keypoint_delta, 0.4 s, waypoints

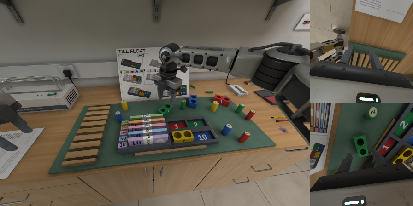R 53 331 415, 0 100 0, 72 0 -69, 58. L -399 289 183, 0 100 0, -12 0 99, 48. Base. Camera 435, 0 65 76, 100 0 0

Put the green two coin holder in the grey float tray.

R500529500500499500500500500 L500500500 B500500500
